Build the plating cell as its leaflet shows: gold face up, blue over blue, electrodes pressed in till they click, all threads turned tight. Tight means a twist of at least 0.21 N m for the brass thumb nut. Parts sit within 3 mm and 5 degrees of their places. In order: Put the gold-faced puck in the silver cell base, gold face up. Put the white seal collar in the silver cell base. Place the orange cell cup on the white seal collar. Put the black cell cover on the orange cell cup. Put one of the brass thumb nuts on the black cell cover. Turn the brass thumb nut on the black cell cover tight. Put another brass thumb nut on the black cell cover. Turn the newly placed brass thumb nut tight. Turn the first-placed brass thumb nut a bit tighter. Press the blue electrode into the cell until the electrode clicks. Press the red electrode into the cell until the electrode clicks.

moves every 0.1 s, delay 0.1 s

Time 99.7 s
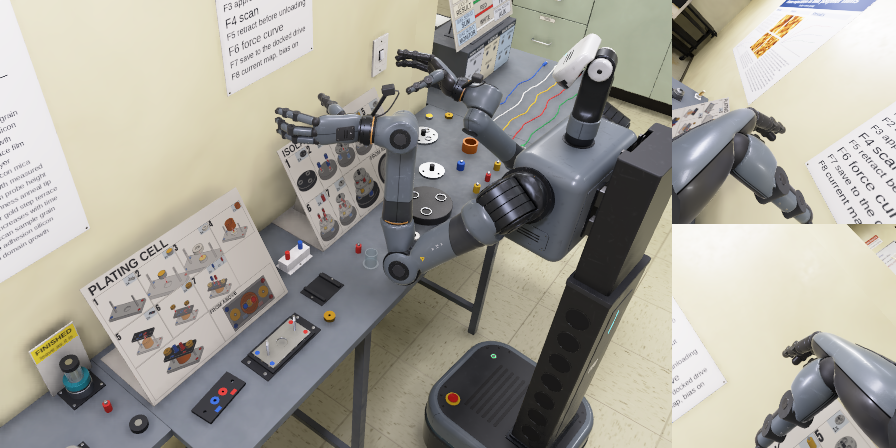C542 R548697620401504484484463592096t517487622i529606624m506607625r482607621e655774616 L484675541431498573573500569096t517513622i529394624m506393625r482393621e545765514

hold
Rm500498500
Rm500481499r501490501
Rm500456486r504458495
Ri500499500m500445464r505437468
Rm500458457r504449448
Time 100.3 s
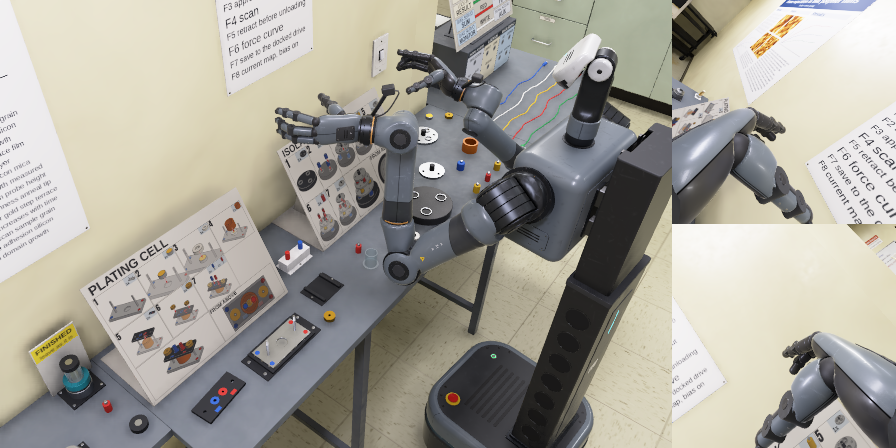C542 R548697620401504484484463592080t517487622i529605624m506562610r486563614e655774616 L484675541431498573573500569096t517513622i529394624m506393625r482393621e545765514

Rm500481469r501477454
hold
Rm500499494r500500492
Ri500499501m500500495
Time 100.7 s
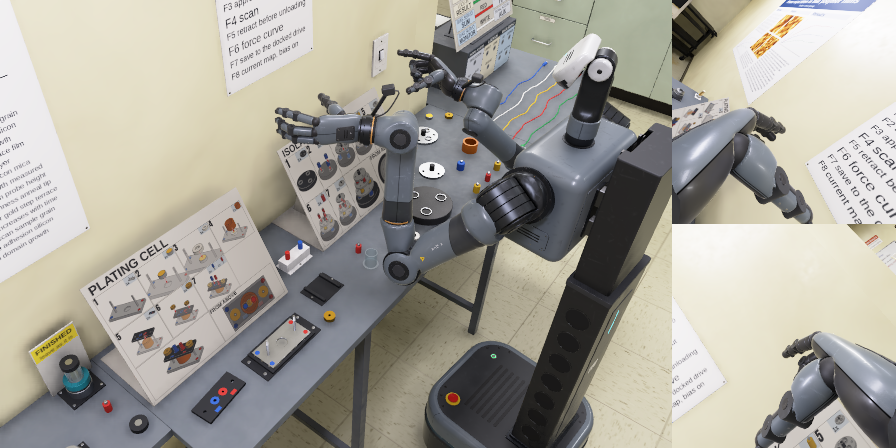C542 R548697620401504484484463592071t517487622i529605624m506544578r487540568e655774616 L484675541431498573573500569096t517513622i529394624m506393625r482393621e545765514

R502500503500500499500t500506502i499489502
R504500509500501497500t500511502i498484500
R509500519500503493500t500512501
R514500530499505489500t500511499i499490492
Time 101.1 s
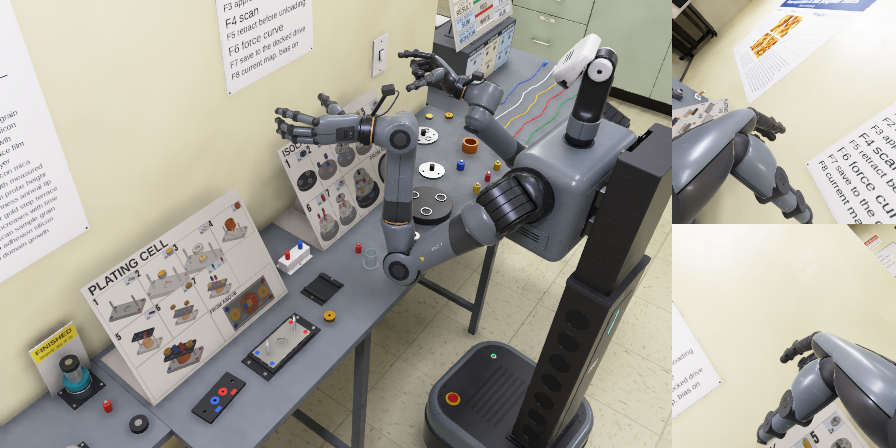C542 R550697625401510486484464592053t517497624i527590624m506544575r487540567e656772619 L484675540431498573573500569096t517513622i529394624m506393625r482393621e545765514

R518503540499506485500t500509494i499489486e510483527
R520506547499508482500t500512487i499489486e513480530
R521508549499508481500t500512486i499490492e513479527
R521511549498508480500t500511489i500497497e512480523
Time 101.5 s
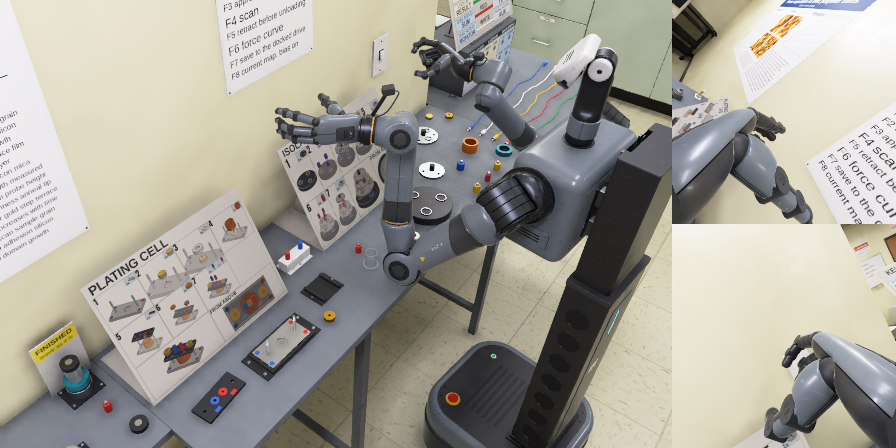C542 R558701645406534496485470594031t517512613i527576609m506544575r487540567e661764631 L484675541431498573573500569096t517513622i529394624m506393625r482393621e545765514

R521514548498508480500t500504497e512481520
R520516547498509481500t500504500i499493498m500500499r500500499e511482518
R519518547497509481500t500503499i500498500m500500501r500500501e510483516
R519521547496508481500t501508497i500494498m500500499r500500499e509483514
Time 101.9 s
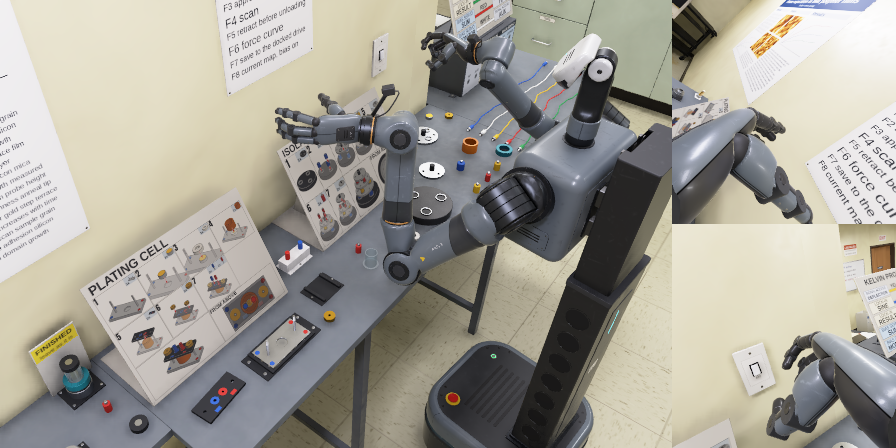C542 R568709667420560505489477597022t517518609i526570608m506544574r487540566e666756639 L484675541431498573573500569096t517513622i529394624m506393625r482393621e545765514

R518523546496508481500t500501499i500502501m500500501r500500501
R517525545497509481500i500502501
R516528543496508481500
R516531542496508481500t500499500
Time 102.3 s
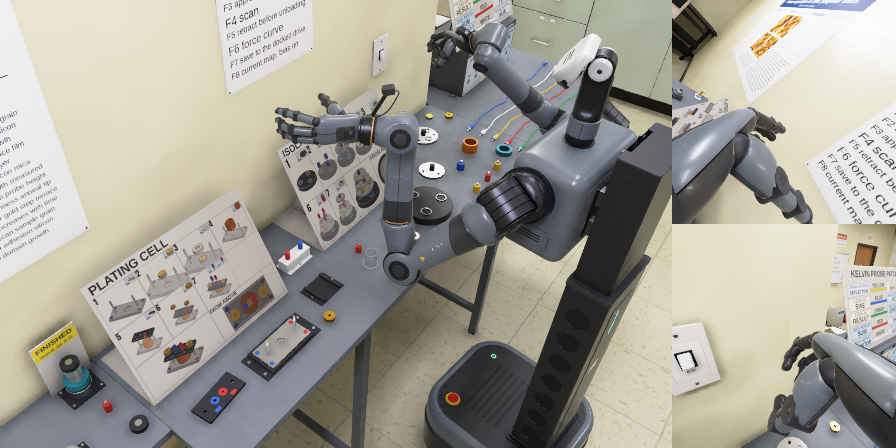C542 R576721687442581509496485599021t517520608i526572609m506544575r487540567e669750643 L484675541431498573573500569096t517513622i529394624m506393625r482393621e545765514

R515533541496508481500
R514535539495509482500
R512539536495509482500
R511543533495508482500e493488506
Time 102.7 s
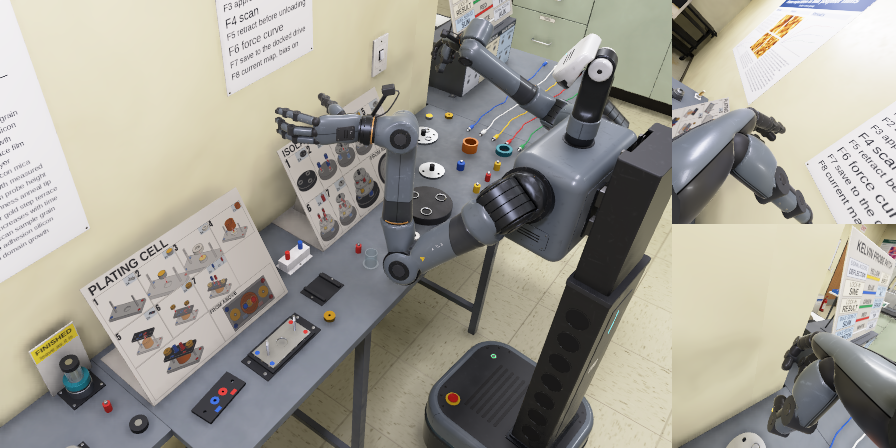C542 R583737704468594509505493600022t517520608i526572609m506544575r487540567e668745646 L484675541431498573573500569096t517513622i529394624m506393625r482393621e545765514

R509546529494508482500
R507550523494508482500
R503553515495507485500
R500555507496505489500
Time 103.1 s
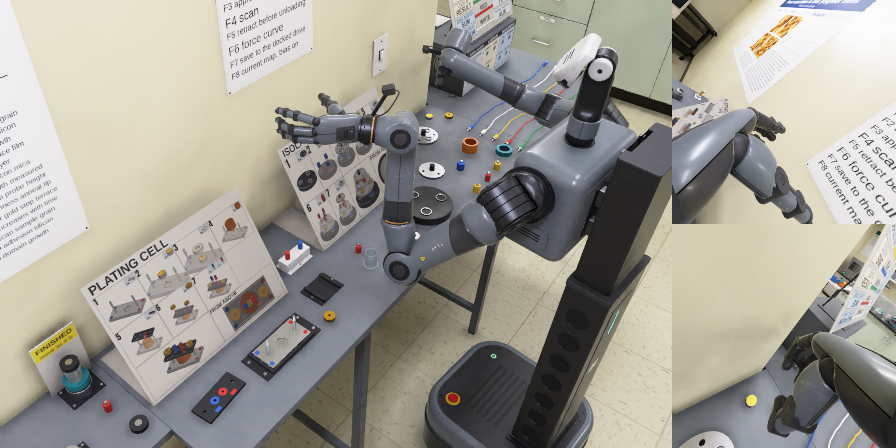C542 R588759715494600502516499599022t517520608i526572609m506544575r487540567e662742647 L484675541431498573573500569096t517513622i529394624m506393625r482393621e545765514

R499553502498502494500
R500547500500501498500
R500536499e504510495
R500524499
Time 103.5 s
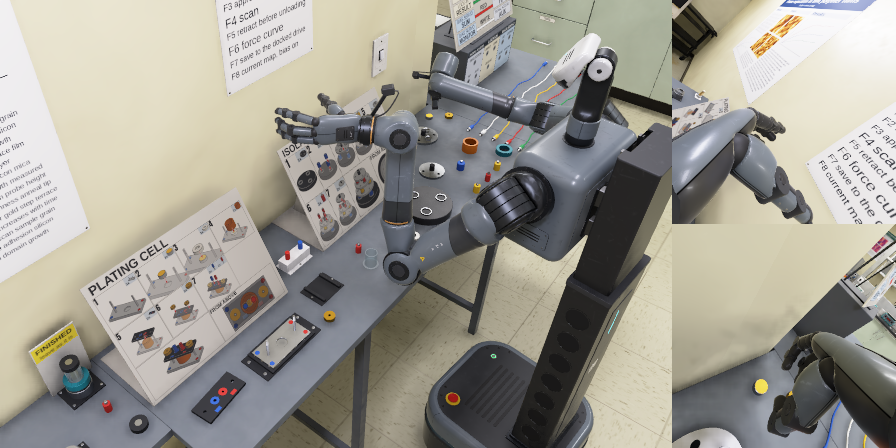C542 R588780715500600500518500598022t517520608i526572609m506544575r487540567e660747644 L484675541431498573573500569096t517513622i529394624m506393625r482393621e545765514

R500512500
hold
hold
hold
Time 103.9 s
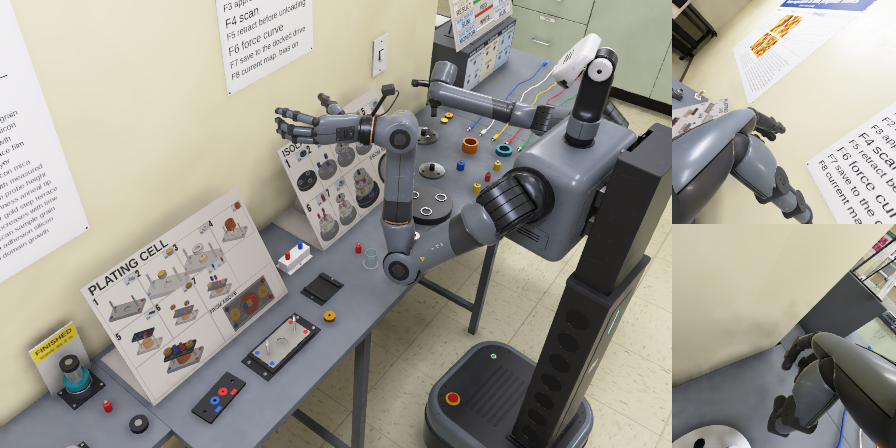C542 R588783715500600500518500598022t517520608i526572609m506544575r487540567e661748644 L484675541431498573573500569096t517513622i529394624m506393625r482393621e545765514

hold
R501496500500497500500
R502492498500493500500
R506491491500488500500
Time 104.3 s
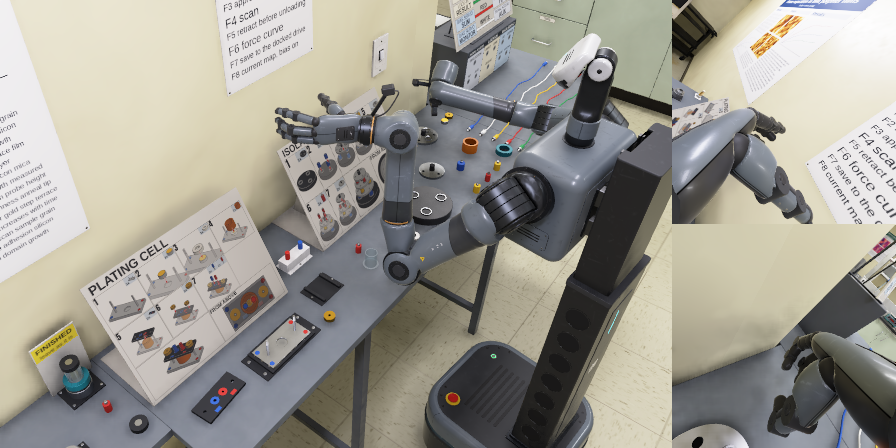C542 R588781715500600500513500599022t517520608i526572609m506544575r487540567e663748644 L484675541431498573573500569096t517513622i529394624m506393625r482393621e545765514

R512492484500483500500
R518495479500479500500
R520498480500476500500
R517502494500477500500
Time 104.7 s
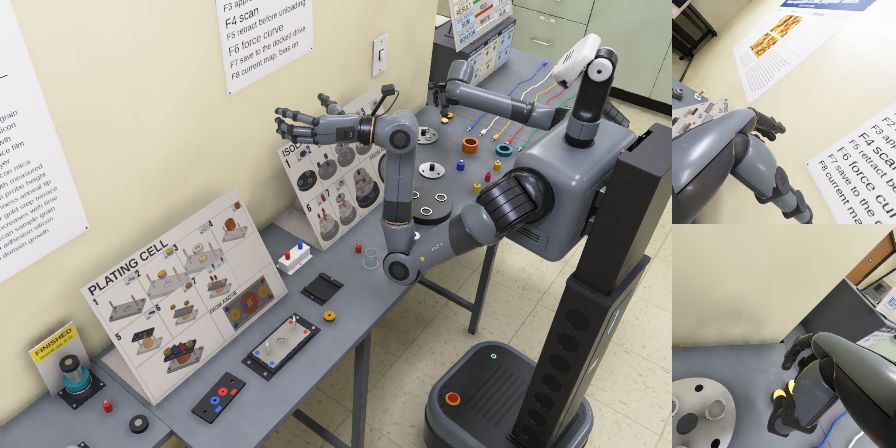C542 R595779707500600500483500598022t517520608i526572609m506544575r487540567e679750643 L484675541431498573573500569096t517513622i529394624m506393625r482393621e545765514

R512506510500480500500
R506508511500486500500
R502508505500492500500
R501505501500496500500
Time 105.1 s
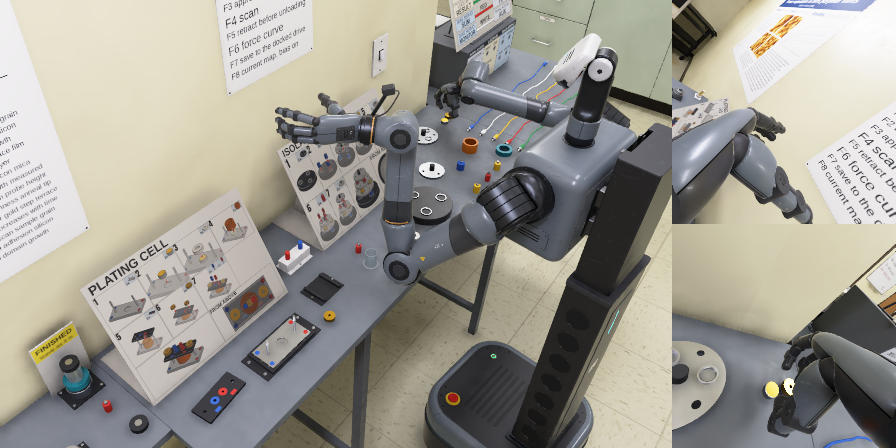C542 R598782710500600501461500592022t517520608i526572609m506544575r487540567e686748642 L484675541431498573573500569096t517513622i529394624m506393625r482393621e545765514

hold
hold
hold
R499506501
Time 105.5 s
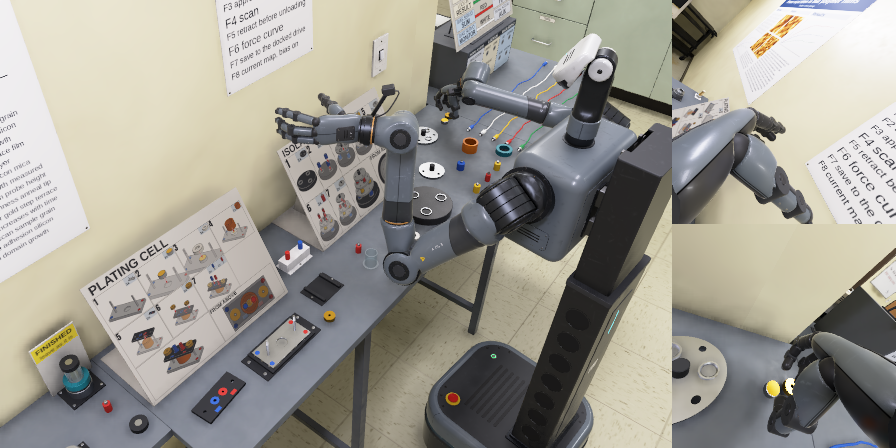C542 R598783710500600501460500592022t517520608i526572609m506544575r487540567e686749642 L484675541431498573573500569096t517513622i529394624m506393625r482393621e545765514

R499513502
R499521502e499504498
R500525501e500505497
R500518501
